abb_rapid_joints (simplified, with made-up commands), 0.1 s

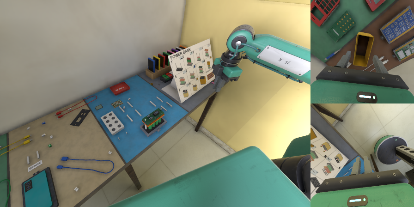R joints 102 83 -88 120 -81 102 -44, 437 -435 213, 0 0 -100, -99 14 0, 11. L joints 110 97 -107 53 -94 91 19, 306 918 111, 0 0 -100, -89 46 0, 70. Torso joints 591. Base. Camera 128 -25 560, 65 -23 -73, -33 -94 0
T_ROB_R: MoveAbsJ [102.5,82.7,-88.0,120.1,-81.5,101.7,-43.6], v10, fine, tool0;
T_ROB_R: g_MoveTo 11.3;
T_ROB_L: MoveAbsJ [110.1,96.6,-106.7,53.3,-93.9,91.2,19.5], v10, fine, tool0;
T_ROB_L: g_MoveTo 70.3;
Set_torso [590.8];
Set_base [0.0,0.0,0.0];

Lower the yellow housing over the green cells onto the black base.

T_ROB_L: MoveAbsJ [110.0,96.8,-106.8,53.6,-94.0,90.8,19.9], v20, fine, tool0;
Set_base [-0.1,0.1,0.0];
